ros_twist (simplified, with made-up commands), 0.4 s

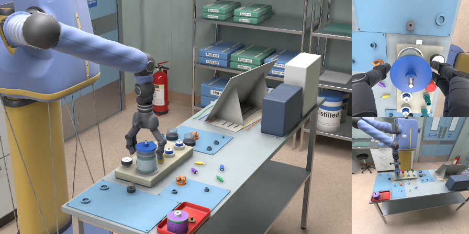R 668 -215 86, 0 1 -100, -100 1 0, 98, tips 0 -61 177, 15 59 178, -15 59 178. Base. Camera 1766 -1875 1052, -46 80 -38, 87 50 0

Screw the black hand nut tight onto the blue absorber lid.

twist: {linear: {x: 0.000, y: 0.000, z: 0.073}, angular: {x: 0.00, y: 0.00, z: 0.00}}
gripper: {position: 0.098}
thumb: {thumb_x: 0.000, thumb_y: 0.000, thumb_z: 0.000}
index: {index_x: 0.000, index_y: 0.000, index_z: 0.000}
middle: {middle_x: 0.000, middle_y: 0.000, middle_z: 0.000}
cmd_vel: {linear: {x: 0.000, y: 0.000}, angular: {z: 0.000}}
